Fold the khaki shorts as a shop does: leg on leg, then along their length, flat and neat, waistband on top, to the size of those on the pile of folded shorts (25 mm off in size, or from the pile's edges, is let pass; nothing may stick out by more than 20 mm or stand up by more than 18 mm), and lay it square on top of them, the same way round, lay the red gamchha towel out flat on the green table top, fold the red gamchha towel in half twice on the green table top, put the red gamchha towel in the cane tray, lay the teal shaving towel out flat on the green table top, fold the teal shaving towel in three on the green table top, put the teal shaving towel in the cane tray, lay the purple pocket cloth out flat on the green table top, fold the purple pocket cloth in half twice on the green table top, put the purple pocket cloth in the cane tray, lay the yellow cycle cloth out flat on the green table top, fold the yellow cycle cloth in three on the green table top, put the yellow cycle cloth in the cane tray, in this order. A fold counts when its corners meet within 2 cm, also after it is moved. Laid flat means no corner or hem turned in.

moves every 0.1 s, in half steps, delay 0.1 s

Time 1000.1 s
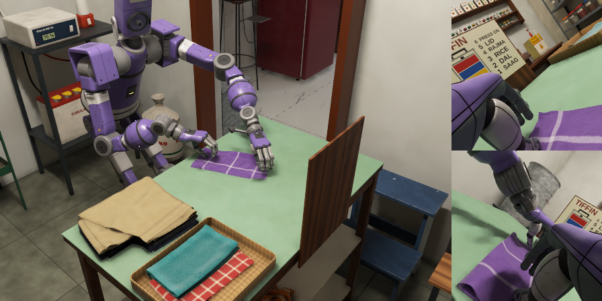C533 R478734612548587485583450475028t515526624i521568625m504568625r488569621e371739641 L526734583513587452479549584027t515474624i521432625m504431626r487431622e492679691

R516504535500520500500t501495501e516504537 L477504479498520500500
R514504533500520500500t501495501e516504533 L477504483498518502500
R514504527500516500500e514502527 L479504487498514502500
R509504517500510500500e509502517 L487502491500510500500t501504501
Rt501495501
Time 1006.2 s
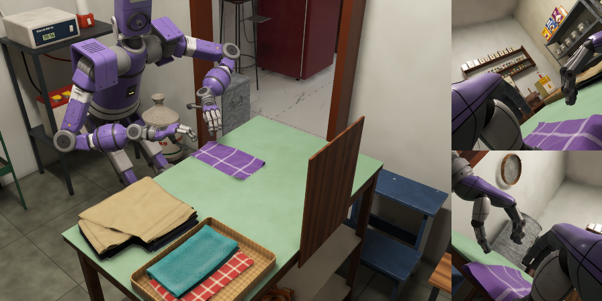C533 R456732627579560487559420492052t515513624i521580625m504580625r488581621e329730635 L477725639518565426486576564052t515487624i521420625m504420626r487420622e496688754

R490532503487494479500 L456544537477498489500e477548509
R492534502487496479500 L467556526477500485500
R496534502485496479500 L481556511477500483500
R500532500485498481500 L490556503479500479500
R504528500485500481500 L494552498479500477500
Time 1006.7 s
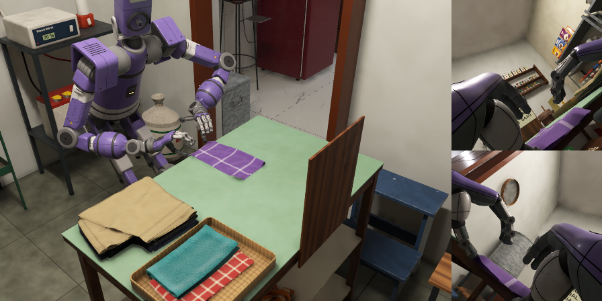C533 R455740627589542484543410505052t515513624i521580625m504580625r488581621e330734650 L470737644526546415496588547052t515487624i521420625m504420626r487420622e491701753

R514518493483500481500 L504538492478500475500
R521510487483500481500 L513522483480500475500
R525504482485500485500 L521510477485500481500
R523502483489500489500 L521504479487500487500
R513500489496500492500 L513500487494500492500
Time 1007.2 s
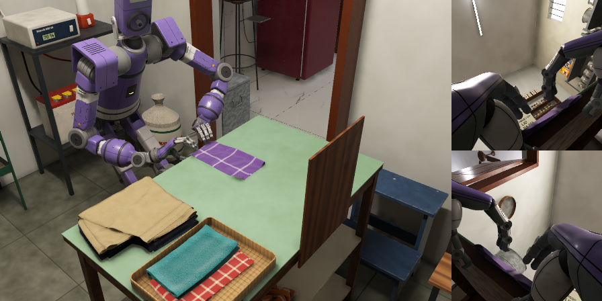C533 R460742624594526480530406518052t515513624i521580625m504580625r488581621e340738653 L473742640532526409513594532052t515487624i521420625m504420626r487420622e488708745

L506500496
R500500500500500500500
hold
hold
R500496500 L500498500
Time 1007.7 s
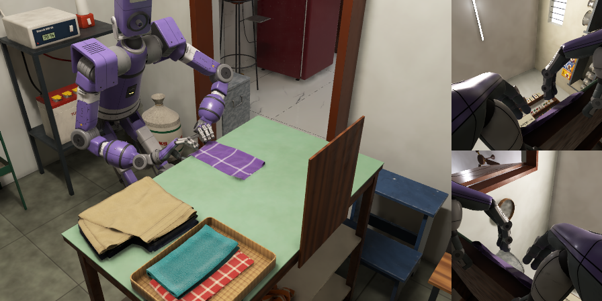C533 R460742624595525479528406518052t515513624i521580625m504580625r488581621e341738653 L474742639533525409514594531052t515487624i521420625m504420626r487420622e488708745

R500494500 L500494500500500498500
R500490500498500498500 L500490500498500498500
R500488502 L498486500498500498500
R498484502 L498484502
R496484502 L498484502e508490502
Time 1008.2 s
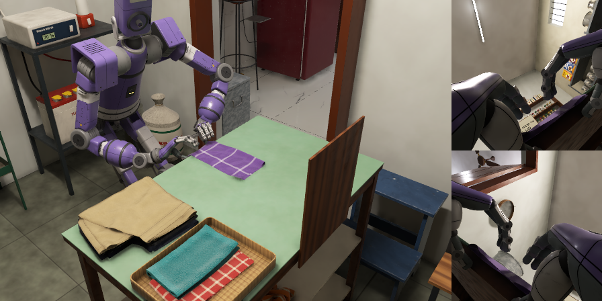C533 R460739624595524479528406519052t515513624i521580625m504580625r488581621e341738653 L474739639533524409516594530052t515487624i521420625m504420626r487420622e489707745

R498486500 L498486502
R500486500502500502500 L498486500502500502500
R500486500502500504500 L500486500502500504500
R498486502504500504500 L500484500502500506500
R500486500504500504500 L500486500504500504500
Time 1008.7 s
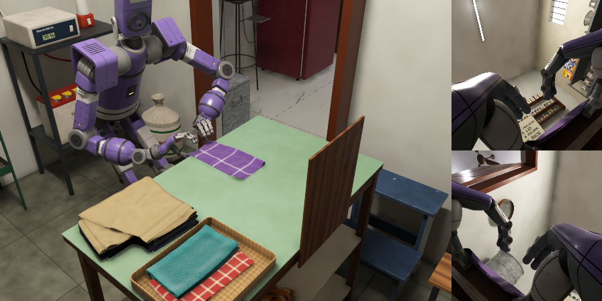C533 R460735624594526480530406518052t515513624i521580625m504580625r488581621e338737651 L474735640533526409513594532052t515487624i521420625m504420626r487420622e490705747

R500486500504500504500 L502486500504500504500
R502490498502500504500 L502490500502500504500
R502494500502500502500 L502494498502500504500
R502496500
R500498500 L500498500
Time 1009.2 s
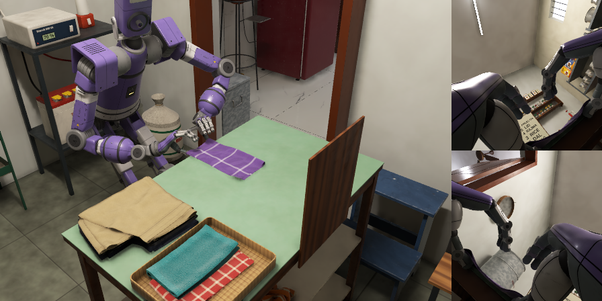C533 R460733624594529480532407515052t515513624i521580625m504580625r488581621e337737650 L474733639532530410511593534052t515487624i521420625m504420626r487420622e491703748

hold
hold
R498502498502500502500t500504500i500497500m500497500r500497500 L500502502502500502500t500496500i500503500m500504499r500503500
R498504498502500504500t500506500i500495500m500495500r500495500 L502504502t500494500i500505500m500506499r500505500
R498504498504500504500m500495500 L502504502504500504500i500505500r500505500
R500504498504500504500t500504500i500495500m500495500r500495500 L502504502504500504500t500495500i500505500m500505500r500505500
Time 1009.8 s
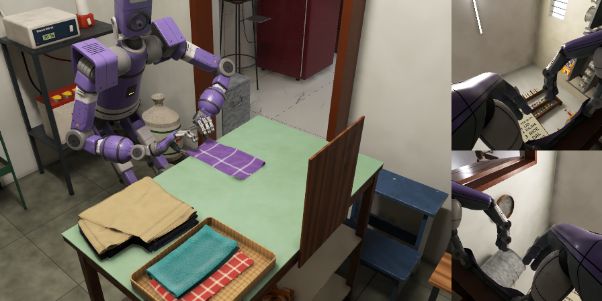C533 R460734624593531481533407514045t515517624i521577625m504577625r488578621e337736649 L474733640532531410510593535045t515483624i521423625m504424625r487423622e491703749

R500502498504500504500t500504500i500495500m500495500r500495500 L502502502502500504500t500496500i500505500m500504500r500506500
R500502498502500504500m500495500 L502502500502500504500t500496500i500505500m500504500r500506500
R500502498502500506500t500504500i500496500m500495500r500496500 L502502500504500504500t500496500i500505500m500504500r500506500
R500502498502500506500t500504500i500496500m500495500r500496500 L502502500504500504500t500496500i500505500m500504500r500506500
R500500498504500504500t500504500i500496500m500495500r500496500 L500502500504500504500t500496500i500505500m500504500r500506500
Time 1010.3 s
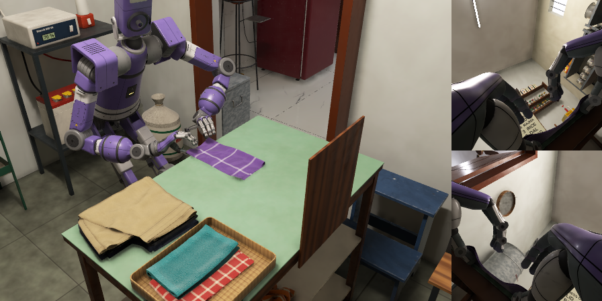C533 R459735623592535482537408511033t515522624i521571625m504570625r488571621e336736647 L475734640530535411506592539032t515477624i521431626m504430625r487431622e491702750

R500500500504500504500t500504500i500496500m500495500r500496500 L500502500502500504500t500496500i500506500m500504500r500506500
R500502500504500504500t500504500i500496500m500495500r500496500 L502500502502500504500t500495500i500506500m500504500r500506500
R498502498502500504500t500504500i500496500m500495500r500496500 L502502502504500504500t500495500i500506500m500504500r500506500
R498502498502500504500t500504500i500496500m500495500r500496500 L502502500504500504500t500495500i500506500m500504500r500506500
R500502498504500504500t500505500i500496500m500495500r500496500 L502502500504500504500t500495500i500506500m500504500r500506500
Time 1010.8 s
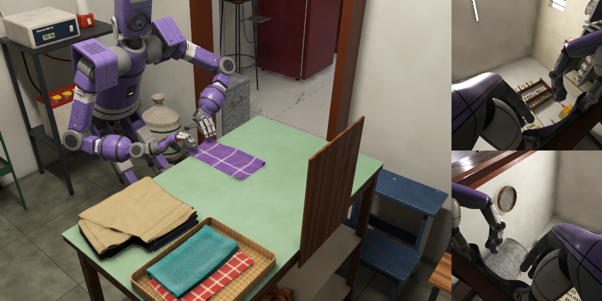C533 R459735623591538483540409509020t515528624i521564625m504562625r488565621e335735645 L475735640529539413503591542018t515471624i521439626m504436625r487441622e491701750

R500502498504500504500i500496500m500495500r500496500 L502500500502500506500t500495500i500506500m500504500r500506500
R500502498504500504500t500505500i500496500m500495500r500496500 L502500500502500504500t499495500i500506500m500504501r500506499
R500502498504500504500t500505500i500495500m500495500r500496500 L502502500504500504500t499495500i500506500m500504501r500506499
R500500498502500504500t500505500i500495500m500495500r500496500 L502502502504500504500t500495500i500506499m500505500r500506500
R498500500502500504500t500505500i500495500m500495500r500496500 L500502502502500504500t500494499i500507498m500506499
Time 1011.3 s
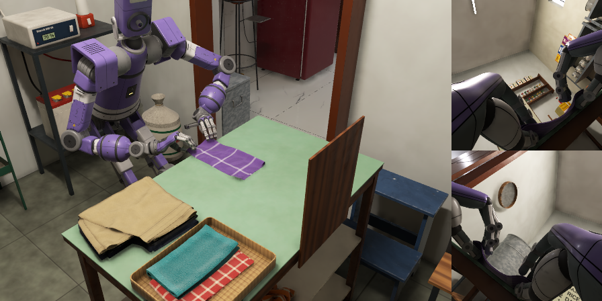C533 R459736623589542484543410505006t515535624i521558625m504554626r488559621e334734643 L475736640528543414500589545004t515464625i521447626m504442626r487450621e492700751

R498502500504500504500t500505500i500495500m500494500r500496500 L500502502502500504500t500494500m500506500
R498504500504500504500t500505500i500495500m500494500r500496500 L502502502504500504500t500493500m500505500
R500502498502500504500t500506500i500494500r500496500 L502502502504500504500t500498500m500506500
R500500498502500504500t500508499i500493499r500496500 L502500500504500504500t501495498i499502499m500502499
R500500498504500504500t500506498i500496499m500497498r500494500 L500500500502500504500t502482494i498510497m500506497
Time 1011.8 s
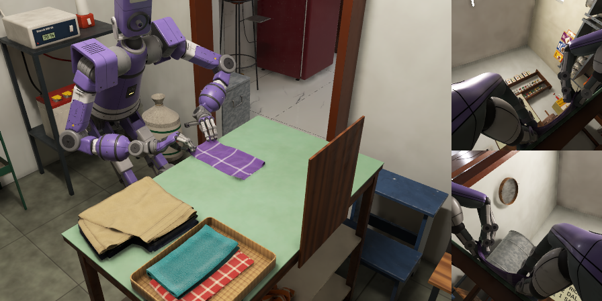C533 R459736622588546485546412503000t515537626i521553626m504549627r488553621e333734641 L475736641526546415497588547000t515463626i522449626m504448627r487453622e492700752

Rt501519493i499489496m501493496 Lt503474490i498514495m501507496
Rt503533485i498483492m501489493r500496500 Lt502478492i499512495m501506497
Rt505542479i498479489m502486492 Lt503478492i499513495
Lt503477492i499513495
Rm504487493 Lt503476491i499514495
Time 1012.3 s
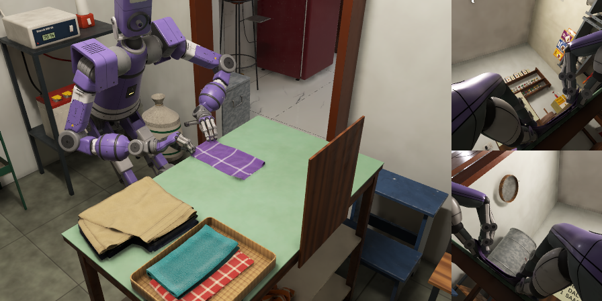C533 R459736622587547486548412501000t514537626i521551626m502549626r488547622e333733640 L475736641525547416496588548000t514462626i521448626m505449626r487453622e492699752

Li499514494
hold
Lt502474490i496513495m500507497
Lt502473489i497514494
Lm500508496
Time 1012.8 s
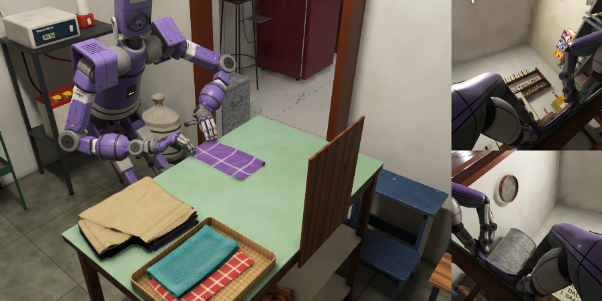C533 R459736622587547486548412501000t515539625i520553626m501550627r488547622e333733640 L475736641525547416496588548000t514462626i521449626m504449626r487453622e492700752

Lt503472489i498516493
hold
Lt503472488
Lt504471488m501509496
Rt504537480 Li495516493m501509495
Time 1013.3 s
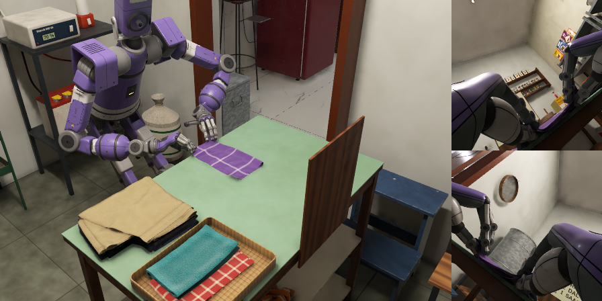C533 R459736622587547486548412501000t516541625i521554626m502547626r488547621e333733640 L475736641525547416496588548000t513460625i524450626m504449626r487453622e492700752

Lt505470487
Lt505470487i496517492m501510495
Lt506468485i498519491
Lt507465483i498522490m502512494
L502500502t508462480i498524488m502513493
hold
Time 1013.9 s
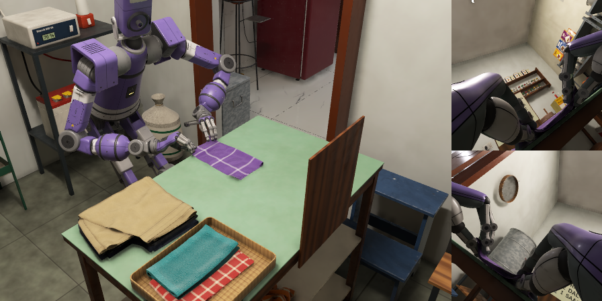C533 R459736622587547486548412501000t516541625i521554626m502547626r488547621e333733640 L475736641525547415496588548000t512459625i522449626m504448626r487453622e492700752

hold
hold
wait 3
L500500500502500500500
hold
hold
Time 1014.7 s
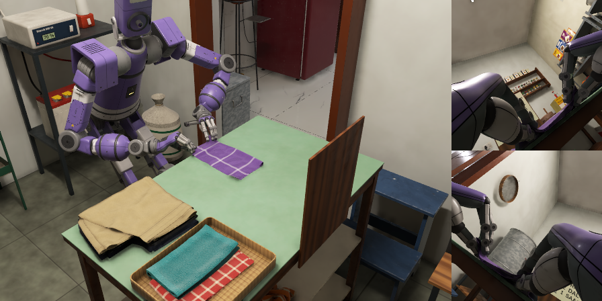C533 R459736622587547486548412501000t516541625i521554626m502547626r488547621e333733640 L475736641525548416496587548000t512459625i522449626m501449626r487453622e492699752

hold
R502490496502500504500 L506492500502500504500
R506480494507500510500 L508482496507500510500
R509468489513500515500 L513470491513500515500e514468505
R511464487515500517500 L515464489517500517500
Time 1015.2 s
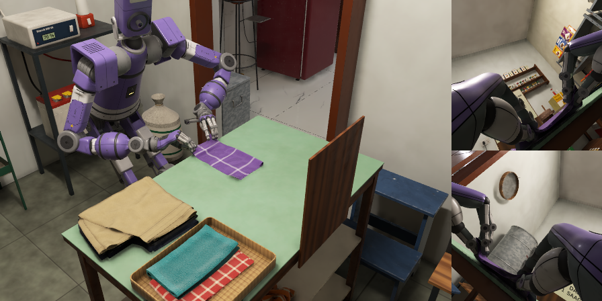C533 R460733621584553489553415497000t516541625i521554626m502547626r488547621e333731633 L476733640522553418490585552000t512459625i522449626m501449626r487453622e493696753

R515460485517500519500 L517460487517500519500
R517462485517500519500 L517460487517500519500
R517462483515500519500e527454410 L519460485515500517500
R519464481513500517500 L521462483515500517500
R521464479513500517500 L523464481515500515500
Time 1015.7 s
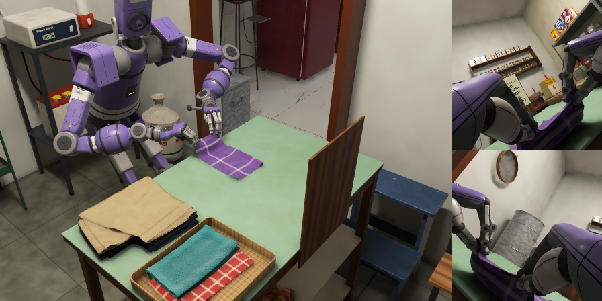C533 R464724618575566497565425486000t516541625i521554626m502547626r488547621e339722612 L481724636512567427478574564000t512459625i522449626m501449626r487453622e497687753

R523464479515500517500 L525464480515500515500
R523468479513500517500 L525466480513500515500
R523470477513500517500 L527468478513500517500
R525472474513500517500 L527470478513500515500
R527470474513500515500 L527470476513500515500e515448475
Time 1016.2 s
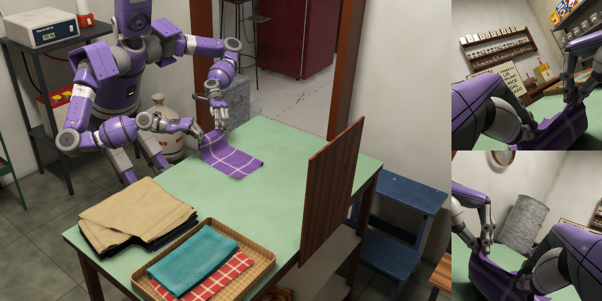C533 R470716613565576506575438478000t516541625i521554626m502547626r488547621e349711598 L487716631502576435468562572000t512458625i522449626m501449626r487453622e501677749

R529472474513500515500 L529472476513500513500
R528472472513500515500 L531470474513500515500
R530476472513500515500 L531476474513500515500
R530478472513500513500 L531478474513500513500
R530486472511500513500 L533484474513500513500
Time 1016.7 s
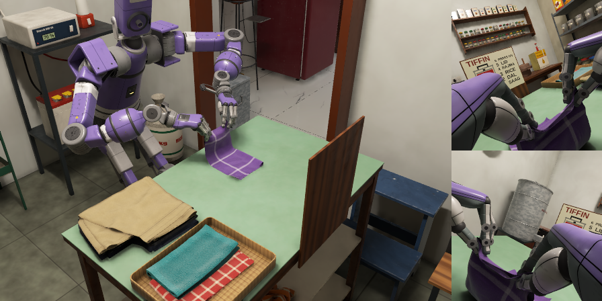C533 R477710606555582515582451471000t516541625i521554626m502547626r488547621e360702591 L494710625492583444461549578000t512458625i522449626m501449626r487453622e504664742

R530490470511500513500 L533490474513500513500
R532496470511500513500 L532496472511500511500
R534498470511500513500 L534498472511500511500
R534500470509500512500 L534502470511500511500
R532502470509500512500 L532502470509500510500
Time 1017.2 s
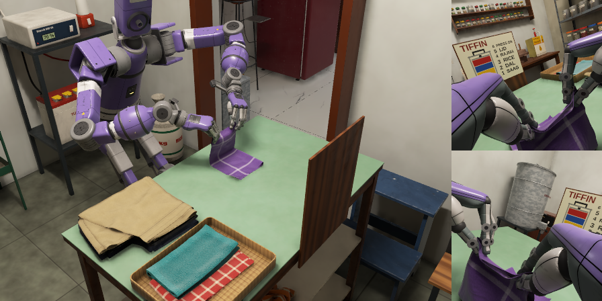C533 R485709599545586523587463467000t516541625i521554627m502547626r488547621e370697588 L502709618482586453457536583000t512458625i522449626m501449626r487453622e504652731

R530506470509500510500 L530504472508500508500
R530508472506500508500 L531508476508500508500
R527514474504502506500 L529514476506498506500
R527522476504502506500 L527522476504498506500
R525530476504500506500e526494504 L525530480504500506500
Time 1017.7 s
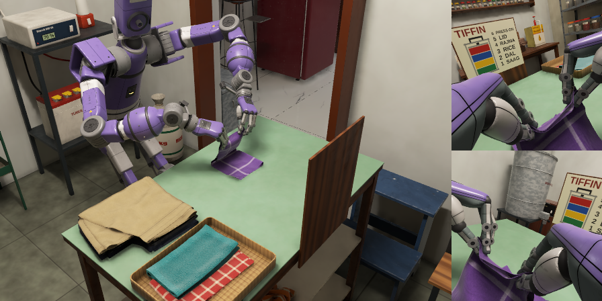C533 R492712592539587529589472465000t516541625i521554627m502547626r488547621e379695589 L509712611477588458454528584000t512458625i522449626m501449626r487453622e501643717

R525532478504500506500 L525532480504500506500
R523530479 L523530481504500504500
R521530481502500504500 L523530481504500504500
R521530481502500504500 L521530481504500502500
R521530481502500504500 L521532483504500502500
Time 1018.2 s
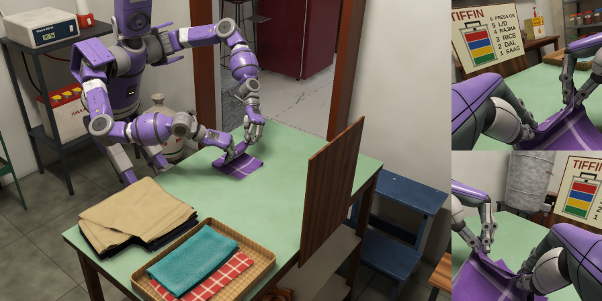C533 R498720587535588532590476465000t516541625i521554627m502547626r488547621e386695591 L515720606473588461454523585000t512458625i522449626m501449626r487453622e498644704

R517526485502502502500 L517526487502500502500e497524476
R511518489502502502500 L512520491
R506510496 L506510496500498502500
hold
hold
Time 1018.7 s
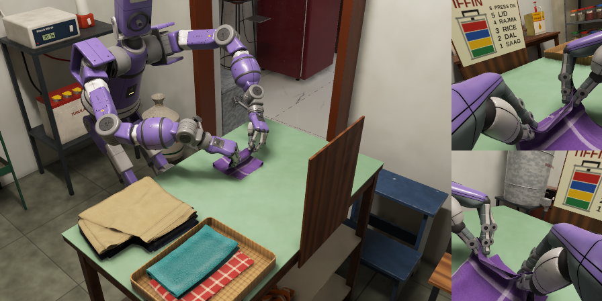C533 R501724585534588533591478464000t516541625i521554627m502547626r488547621e390695593 L518724604472588462453521585000t512458625i522449626m501449626r487453622e497648700

hold
hold
hold
L502500502
hold
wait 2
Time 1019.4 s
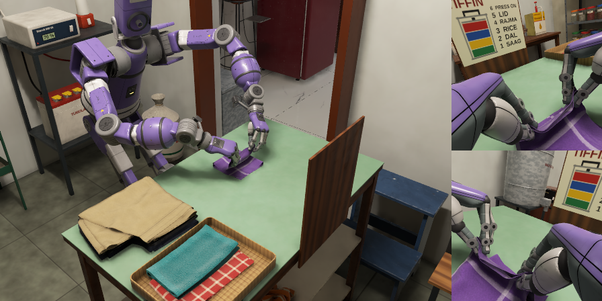C533 R501724585534588533591478463000t516541625i521554627m502547626r488547621e390695593 L518724604472588462453522585000t512458625i522449626m501449626r487453622e497648700

R500504496 L502504498502500500500
R502508494502500502500 L504508496502500502500
R504512492502500504500 L506514494504500504500
R506514492504500506500 L508516492504500504500
R505518490504500506500 L506518492504500506500
R507518490506500506500 L508518492506500508500
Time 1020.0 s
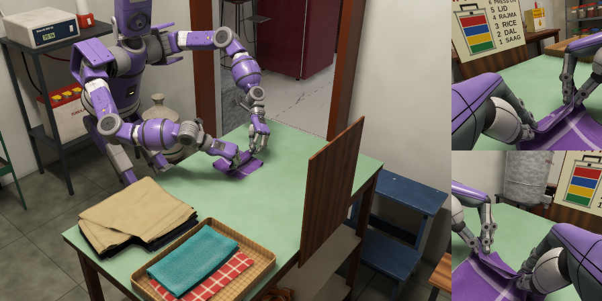C533 R502727584532588535591482463000t516541625i521554627m502547626r488547621e393695594 L519727602470588464452518586000t512458625i522449626m501449626r487453622e495651696

R509518489507500510500 L510518491508500508500e497532484
R509518489509500512500 L510520493509500510500e497534482
R510516491511500513500 L510518493511500513500e491534477
R508512492513500515500 L510512493513500515500e486534469
R506508494513500515500 L508510496513500515500e486536471
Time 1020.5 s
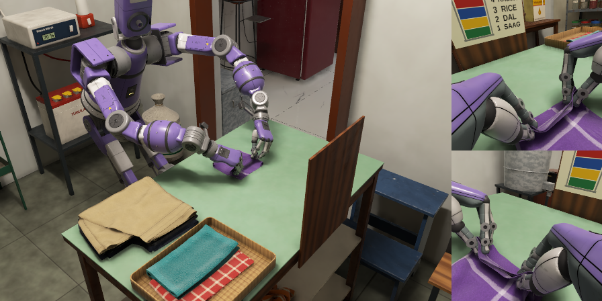C533 R504732582524587542592493462000t516542625i521554627m502546626r488547621e402692597 L521732600461588472451506587000t512458625i522449626m501449626r487453622e493659690

R506504496511500513500 L506504496511500511500e487528477
L502504498506500508500
Rm503490494 L502500500
hold
hold
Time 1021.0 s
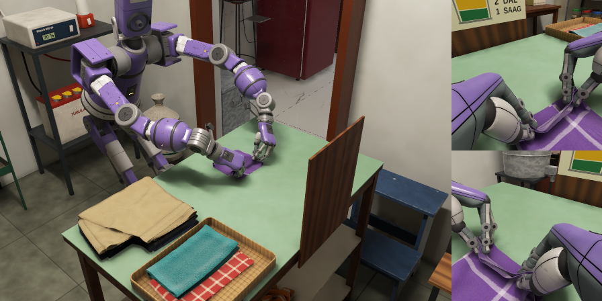C533 R504733581517586548593503462000t517542625i521554627m503546626r488547621e407689599 L521733600454586477451497587000t512458625i522449626m501449626r487453622e491663687

R500500498
Rt503535481 Lt507464481i496522489
Rt502524488i499484493m501498496r499506501 L500498500t506475489i497513494m503506496r500494500
Rt499501497i500501498m501511500r499514501 L502498500t504499497i499494500m503492499r500487500
Rt498484500i500513499m501519500r500517500 Lt503516500i499484500m502488499r500479500
Rt498480500i500516499m500521501r500517500 Lt504520500i501483500m501487499r500482501
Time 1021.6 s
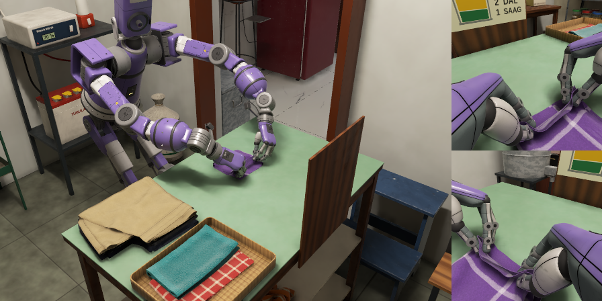C533 R504733581517586548592502462001t516541623i521557626m503556625r487558622e407689599 L521732600455586477451497587001t514459623i521443626m503442625r487441622e491663687

Rt499481501i500514499m501515500 Lt502520501i501485499m501487500r500489500
Rt500492500i500506500m501506500r500506500 Lt501509500i500493499m501493500
Ri501500500 Lt500502500i500499500
Rt500501500i500499500 Lt500499500i500501500
R502498500
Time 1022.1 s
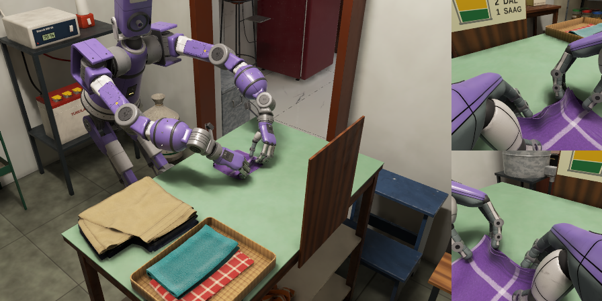C533 R504733581517586548592502462031t515524624i521570625m504570625r487569622e407689599 L521732600455586477451497587032t515477624i521430626m504431625r487430622e491663687

L500498498e502506504
R502498498 Le502506504
L502500500
L502500500
R502498500 L502498498
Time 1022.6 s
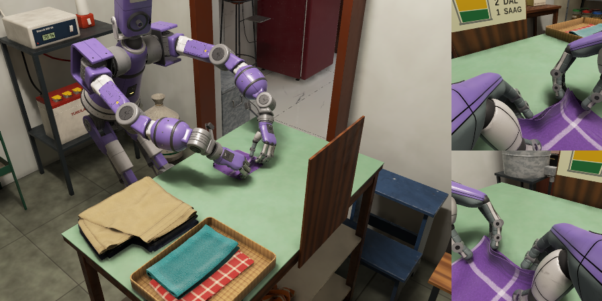C533 R505732581517586548592503462030t515524624i521570625m504570625r487569622e408688600 L522732600455586477451497587031t515476624i521431625m504431625r487430622e491664687

Le502506504
R502498500
R502498498 L502500500
hold
hold
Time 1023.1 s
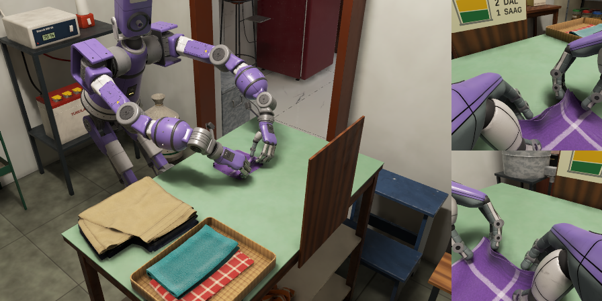C533 R505732580517586548593502462030t515524624i521570625m504570625r487569622e409687600 L522732599455586477451497587031t515476624i521431625m504431625r487430622e492665687

L500500500
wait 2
R498500494 L504500504e502506506
R493500488 L510498507e504510508
R491498481 L519498513e504512506
R487498477 L521498517e504510508
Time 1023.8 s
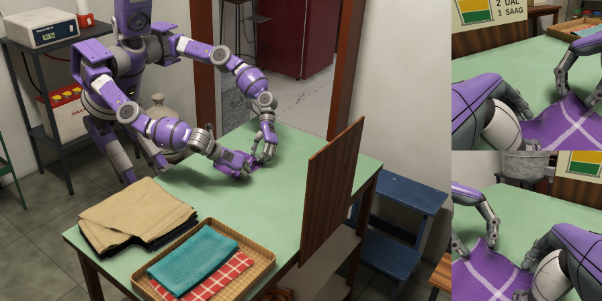C533 R504732578517586548592502462030t515524624i521570625m504570625r487569622e409687600 L524731601455586477451497587031t515476624i521431625m504431625r487430622e492667688

R484496475498500498500 L523496519500500498500e505504516
R482496473496500496500 L525496521498500496500
R483496477496500496500 L521494519496500494500
R483492481496500494500 L517492519496500494500
R481486485496500492500 L513484521494500492500
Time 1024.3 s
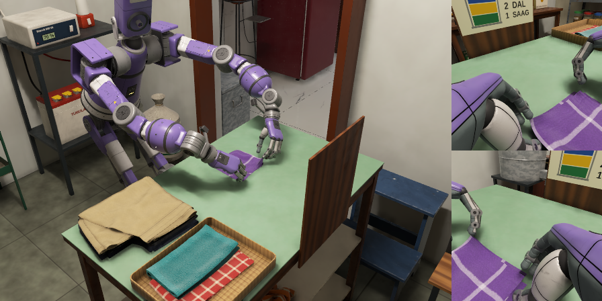C533 R500730572520587545592499462030t515524624i521570625m504570625r487569622e405687597 L530730605458587475451501587031t515476624i521431625m504431625r487430622e495667693

R481478489493500490500 L505480522492500492500
R482476495491500490500 L501474518491500490500
R484474503491500490500 L497474516493500490500
R484476507494500492500 L493474514493500490500
R487476509494500492500 L489476513492500492500
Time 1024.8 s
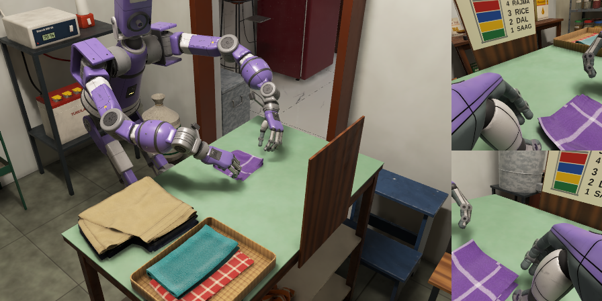C533 R496724571527588539592489462030t515524624i521570625m505570625r487569622e393691592 L530724610465588469452511587031t515476624i521431625m504431625r487430622e500658704

R485476511493500490500e461502482 L487474513492500492500
R485476513493500490500 L487476513494500492500
R487480511494500492500 L487478511494500492500
R490486509496498496500 L490488509496500494500
R494494504498498498500 L494494504
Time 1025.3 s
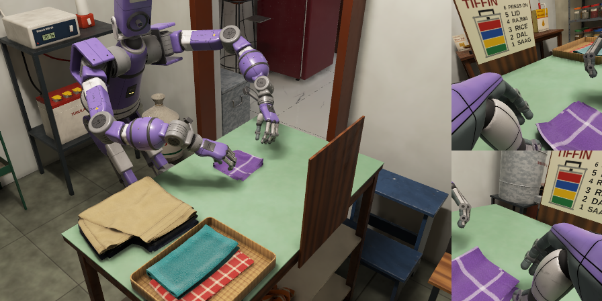C533 R492719574533588533591480463030t515524624i521570625m505570625r487569622e385691589 L527719613471588464452520586031t515476624i521431625m504431625r487430622e502653712

hold
hold
hold
hold
R498500504494500498500 L494500500500500494500
R497500510488498497500 L486500499499500488500
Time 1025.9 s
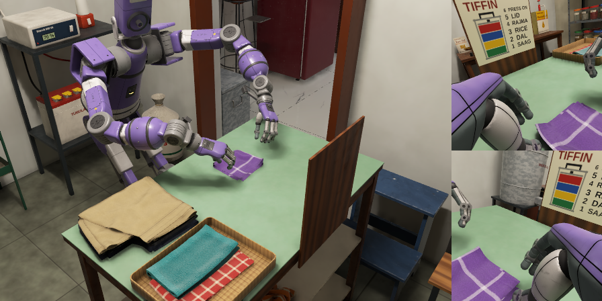C533 R492719574533588533591480464030t515524624i521570625m505570625r487569622e384692589 L527719613471589464452520586031t515476624i521431625m504431625r487430622e502652713

R493504518480496495500 L478500499501498480500
R491506523476494495500 L470504498500496474500
R492506529474494494500 L466506496500496472500
R492508531472494494500 L468508498500496472500
R494510532472492494500 L468510498500496470500e487470483
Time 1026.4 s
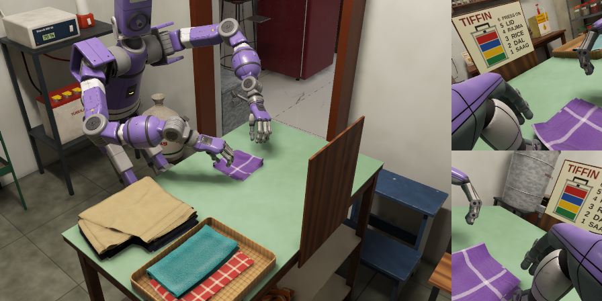C533 R491720579536592516591469473030t515524624i521570625m505570625r487569622e378694588 L521720612491592463455530584031t515476624i521431625m504431625r487430622e499643711

R494512532472492494500 L468512498500496470500e491486481
R494512534472492494500 L468514496502496472500e491490479
R494514536474492494500 L468514494500496472500e493498478
R494514538483492491500 L466516494497496480500e501516490
R496516540493490488500 L466520496493496488500e510536499
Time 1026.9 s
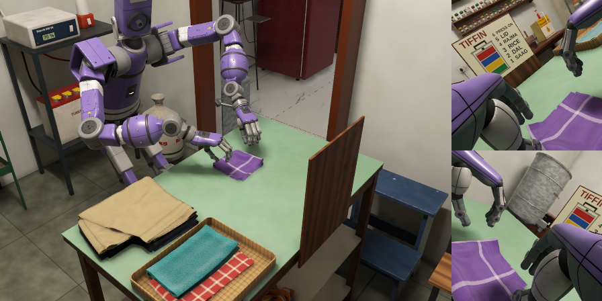C533 R489723587541591496590459488030t515524624i521570625m505570625r487569622e373699590 L514723611516591463461541583031t515476624i521431625m504431625r487430622e498642707

R498518540497488488500 L470524496490496493500e514548507
R498520540497488488500 L472528496490496495500e517560511
R500524530499490490500e494514506 L480532495492498496500e515566511
R501522516500494494500e492510504 L490532497494498498500e511560511
R500520504e496508504 L498532498496500498500e506550508
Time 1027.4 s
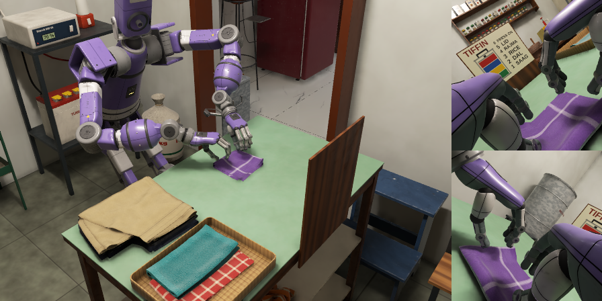C533 R489728596550587498587450497030t515524624i521570625m505569625r487569622e370703592 L507729610522587457461549578031t515476624i521431625m504431625r487430622e501656709

R500516502 L500528500e504536508
R500510500 L500514500e502522504
L500504500
hold
hold
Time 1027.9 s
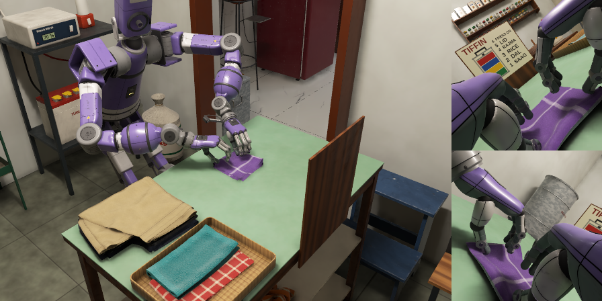C533 R489731596550587498586450498030t515524624i521570625m505569625r487569622e370704592 L507734610523587456462550578031t515476624i521431625m504431625r487430622e502661710

R500502500
R498506500
R498508502
R498506502
R498506502
R496506502
